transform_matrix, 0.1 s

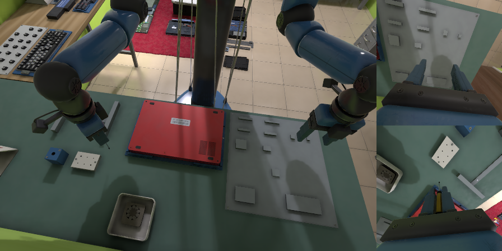R 567 -266 127, 0 0 -100, -65 -76 0, 18. L 473 337 136, 0 1 -100, 0 100 1, 63. Base. Camera 789 14 633, -51 -7 -86, -16 99 2
right matrix: 0.764 -0.646 0.002 0.567 -0.646 -0.764 -0.005 -0.266 0.004 0.002 -1.000 0.127; gripper: 0.018
left matrix: -1.000 0.002 0.003 0.473 0.002 1.000 0.005 0.337 -0.003 0.005 -1.000 0.136; gripper: 0.063
base: 0.000 0.000 0.000

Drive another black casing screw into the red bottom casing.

right matrix: 0.913 -0.408 -0.002 0.551 -0.408 -0.913 0.003 -0.234 -0.003 -0.002 -1.000 0.123; gripper: 0.000
left matrix: -1.000 0.002 0.004 0.473 0.002 1.000 0.005 0.337 -0.004 0.005 -1.000 0.136
